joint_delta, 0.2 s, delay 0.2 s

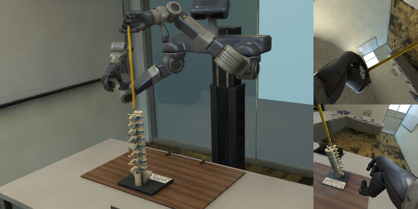R joints 42 66 -33 101 57 -100 40, 532 -209 371, 9 42 -90, 99 -8 6, 20, tips 17 23 107, 17 71 107, 6 44 74, -10 40 66, -21 39 60. L joints 9 110 -54 65 44 -65 -46, 669 9 659, 93 31 -18, -32 95 0, 0, tips 19 -35 106, 20 -54 108, 6 -45 63, -10 -43 57, -22 -42 51. Torso joints 556. Base. Camera 1765 1023 780, -75 -61 -27, -62 78 -6

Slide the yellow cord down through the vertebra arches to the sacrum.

R500500500500500500500501t500500500i500500500m500500500r500500500l500500500 L514490501521496501503501t500496498i501505497m500500500r500500500l501501501 B500500500
